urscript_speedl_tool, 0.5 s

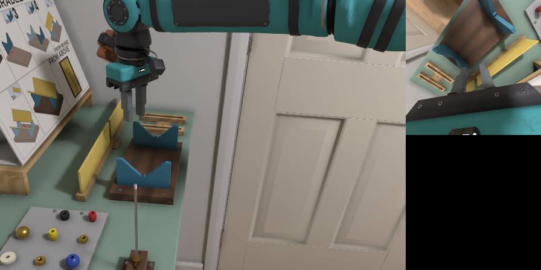R -126 353 707, 1 100 0, -56 0 -83, 29. Camera 1283, 4 49 87, 100 -8 0

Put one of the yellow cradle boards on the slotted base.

speedl(in_tool([-0.013, 0.076, 0.000, 0.01, 0.00, 0.71]), a=5)
rq_move(189)
